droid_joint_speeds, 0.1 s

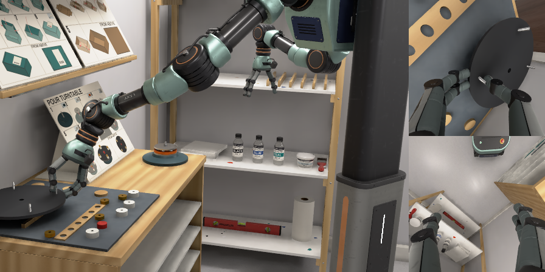R joints 37 -7 72 -6 -109 -88, 594 -180 227, 0 0 -100, 0 100 0, 126, tips 0 -75 146, 12 74 147, -12 74 147. L joints 1 49 49 26 -50 -111, 336 770 62, 4 49 -87, 7 87 49, 23, tips 0 20 145, 12 -19 146, -12 -19 146. Torso joints 936. Base. Camera -1060 1290 595, 79 -57 -25, -58 -82 3

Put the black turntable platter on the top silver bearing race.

[0.00, 0.00, 0.00, 0.00, 0.00, 0.00, 0.00, 0.000, 0.000, 0.000, 0.000, 0.000, 0.000, 0.000, 0.000, 0.000, -0.32, 0.06, 0.39, -0.03, -0.05, 0.23, 0.94, 0.000, 0.000, 0.000, 0.000, 0.000, 0.000, 0.000, 0.000, 0.000, 0.000, 0.000, 0.000, 0.00]
